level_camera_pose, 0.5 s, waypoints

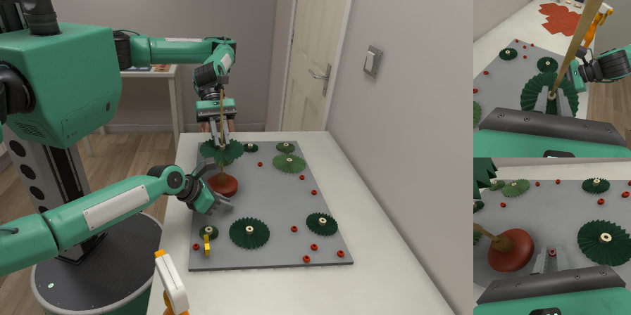R -13 562 625, 69 65 34, 44 0 -90, 16. L -31 417 717, 21 65 -73, -96 0 -28, 18. Base. Camera 591, 1 55 84, 100 -2 0
R497640406569565534544500410016 L492604429521565427404500472018 B500500500

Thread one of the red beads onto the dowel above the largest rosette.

R497636404568565534544500410014 L492624429522565427404500472017
